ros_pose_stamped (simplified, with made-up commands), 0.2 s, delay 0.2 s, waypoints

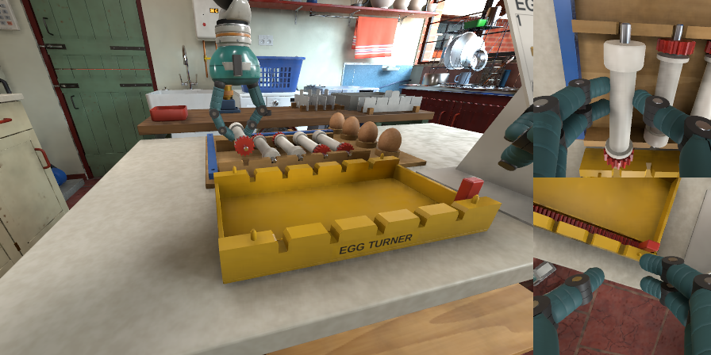R 428 -99 122, 32 23 -92, 83 -54 15, 32, tips 0 -25 145, 12 24 147, -12 24 146. L 577 252 67, 0 -1 -100, 58 -81 1, 16, tips 0 17 145, 12 -17 146, -12 -17 147. Base. Head 22 25. Camera 187 35 170, 84 34 -42, 38 -93 0
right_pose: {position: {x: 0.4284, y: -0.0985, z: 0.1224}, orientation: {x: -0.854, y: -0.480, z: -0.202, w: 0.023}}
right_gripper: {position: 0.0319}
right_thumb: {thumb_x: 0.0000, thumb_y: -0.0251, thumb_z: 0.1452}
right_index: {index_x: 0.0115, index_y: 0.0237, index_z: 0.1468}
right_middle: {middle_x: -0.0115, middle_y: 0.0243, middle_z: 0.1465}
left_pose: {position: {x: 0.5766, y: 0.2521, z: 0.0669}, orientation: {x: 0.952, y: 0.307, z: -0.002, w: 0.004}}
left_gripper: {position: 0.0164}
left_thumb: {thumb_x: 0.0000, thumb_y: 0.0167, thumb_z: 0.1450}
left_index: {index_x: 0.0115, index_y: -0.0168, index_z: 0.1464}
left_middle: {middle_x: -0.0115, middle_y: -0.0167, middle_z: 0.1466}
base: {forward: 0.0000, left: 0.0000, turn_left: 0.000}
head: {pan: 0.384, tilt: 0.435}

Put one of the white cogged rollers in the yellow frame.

right_pose: {position: {x: 0.4275, y: -0.0992, z: 0.1219}, orientation: {x: -0.853, y: -0.480, z: -0.202, w: 0.017}}
right_gripper: {position: 0.0320}
right_thumb: {thumb_x: 0.0000, thumb_y: -0.0250, thumb_z: 0.1451}
right_index: {index_x: 0.0115, index_y: 0.0233, index_z: 0.1461}
right_middle: {middle_x: -0.0115, middle_y: 0.0242, middle_z: 0.1465}
left_pose: {position: {x: 0.5284, y: 0.2111, z: 0.1069}, orientation: {x: 0.952, y: 0.307, z: -0.003, w: 0.003}}
left_gripper: {position: 0.0019}
left_thumb: {thumb_x: 0.0000, thumb_y: 0.0019, thumb_z: 0.1391}
left_index: {index_x: 0.0115, index_y: -0.0041, index_z: 0.1423}
left_middle: {middle_x: -0.0115, middle_y: -0.0041, middle_z: 0.1423}
base: {forward: -0.0001, left: 0.0000, turn_left: -0.001}
head: {pan: 0.381, tilt: 0.433}
